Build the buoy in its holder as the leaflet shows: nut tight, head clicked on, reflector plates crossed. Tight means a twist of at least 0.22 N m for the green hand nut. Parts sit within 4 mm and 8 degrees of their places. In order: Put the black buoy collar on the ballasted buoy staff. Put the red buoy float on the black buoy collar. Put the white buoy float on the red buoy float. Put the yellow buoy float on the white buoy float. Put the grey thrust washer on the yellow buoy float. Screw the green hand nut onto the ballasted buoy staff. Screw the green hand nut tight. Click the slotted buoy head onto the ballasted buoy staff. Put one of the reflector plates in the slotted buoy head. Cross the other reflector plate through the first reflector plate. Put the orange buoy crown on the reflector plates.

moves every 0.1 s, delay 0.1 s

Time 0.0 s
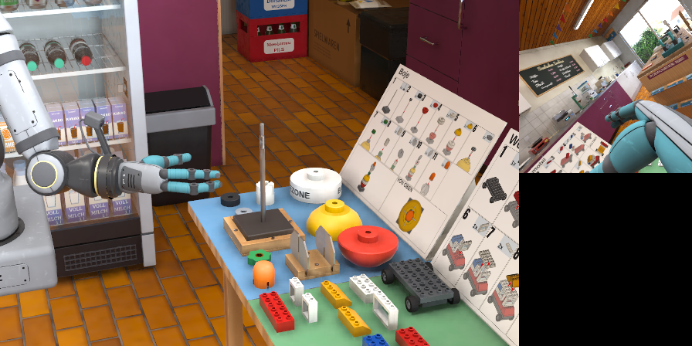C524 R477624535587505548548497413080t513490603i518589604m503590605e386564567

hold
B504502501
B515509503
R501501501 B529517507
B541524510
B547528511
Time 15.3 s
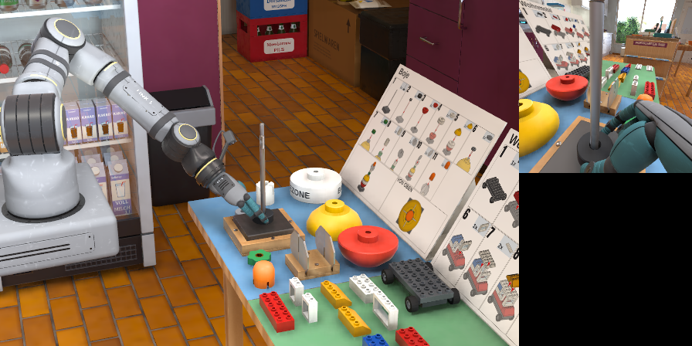C524 R498689632561576521531502405028t513510605i513564605m505538552e398608662

R494473472500497499500t500493500i500509500m500499504
R507473458500494499500t500489500i500514500m500500505
R519476446501492499500t500492500m500500506e539472486
R528478442501490498500m500500505e552474482
R535482444501489498500m500500504e561480478
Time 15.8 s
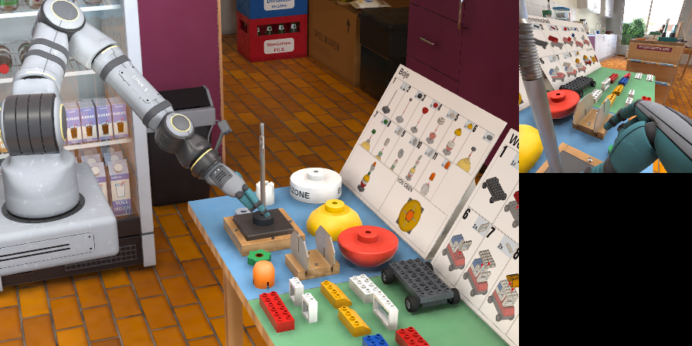C524 R501679617560575526538502408044t513500605i513577605m505537559e406597657

R542486449501489498500t499500500m500499503e566486474
R552492459500488498500m500500502e568494472
R559499470500488498500e566504471
R564506484500489498500m500500501
R565511494501490498500
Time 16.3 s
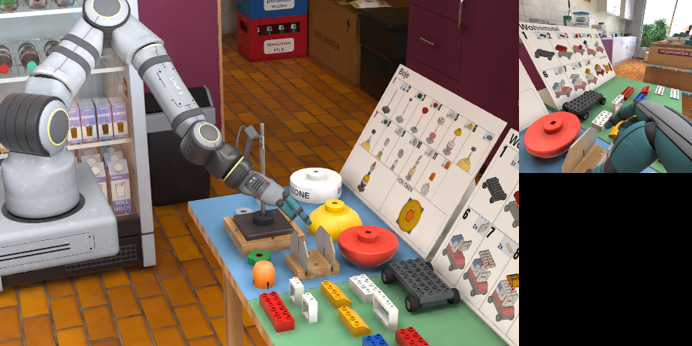C524 R521676602557574536553501415044t512500605i513578605m505537562e431595647

R561513500501491498500
R554514503501492498500
R543512504500494498500e527525489
R531509504500495499500e518523495
R519506503e509518501
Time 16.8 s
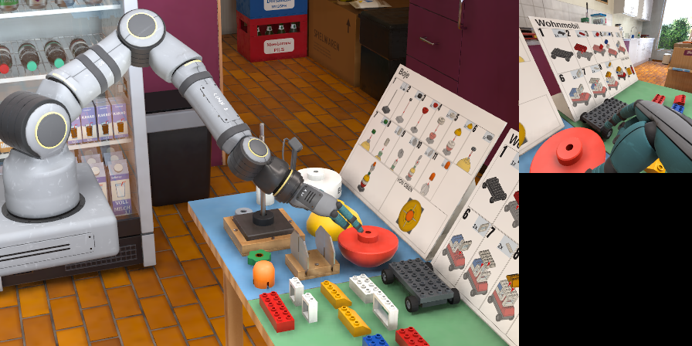C524 R541680602555572542561500421044t512500605i513578605m505537562e446603640

Re504510501
hold
hold
hold
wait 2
R505507505t500503500i499495500
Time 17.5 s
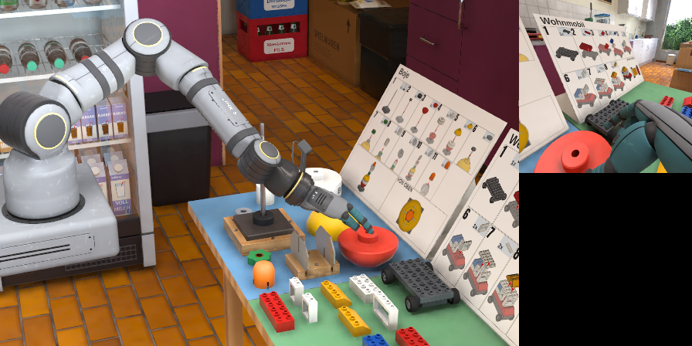C524 R543681603554572543562500422044t512500605i513578605m505537562e447606640

R510513509
R514519512i500495500
R515520512t500503500i500495500
R513519511i500495500
R511515509t500503500i500495500
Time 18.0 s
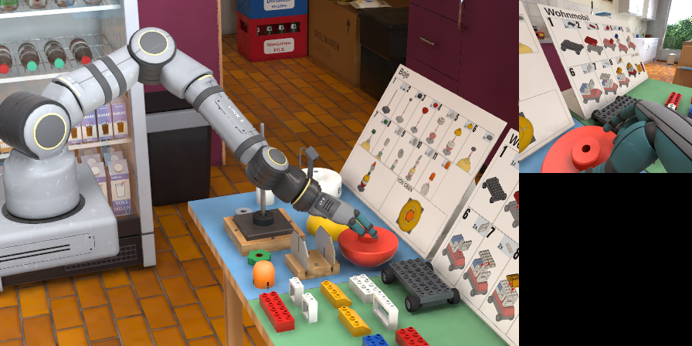C524 R548687607554572543562500422036t512504605i513570605m505537562e449612640

R508510507501500499500i500495500
R505507504t500503500i500495500
R503504502i500495500
Rt500503500i500495500
Rt500503500i500495500
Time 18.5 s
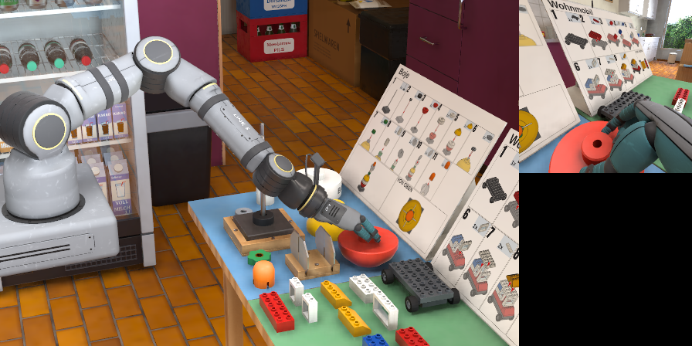C524 R550690609555571544562500422029t512508605i513563605m505537562e450615640

Rt500503500i500495500
Rt500504500i500494500
Rt500504500i500494500
Rt500501500i500498500
Rt501508499i501492498m500500499
Rt501516498i502485496m500500497
